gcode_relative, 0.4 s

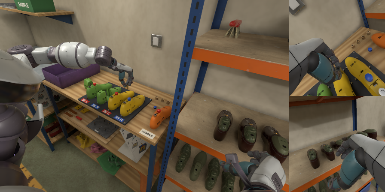R 689 -281 1082, 39 58 -71, 91 -38 19, 80, tips 21 8 153, 30 108 155, 6 108 154. L 649 438 1020, 7 1 -100, -98 -18 -8, 9, tips 20 -44 153, 29 -75 154, 6 -70 153. Base. Camera 268 -335 1514, 47 68 -57, 84 -54 4

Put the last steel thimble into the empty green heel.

T1 G91 G1 X0.0 Y0.0 Z0.0 A0.0 B0.0 C0.0 S79.6
T2 G91 G1 X-93.3 Y62.2 Z-0.9 A0.2 B-0.5 C-0.8 S0.0
